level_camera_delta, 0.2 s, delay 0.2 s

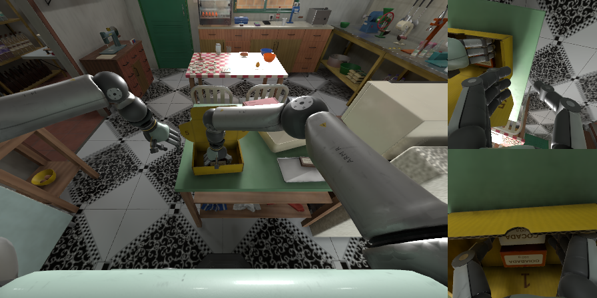R -30 634 446, 1 100 5, -100 1 -9, 94, tips 0 -57 145, 23 55 147, 0 55 147, -23 55 147. L -230 485 434, 19 96 20, -97 21 -8, 40, tips 0 30 145, 23 -28 147, 0 -28 147, -23 -27 147. Base. Head 0 49. Camera 660, 0 75 66, 100 0 0

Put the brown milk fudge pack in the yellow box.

R500465500500500500501t500500500i500500499m500501500r500501500 L500500500500500500501t500500500i500500500m500500500r500500500 B500500500 E500500
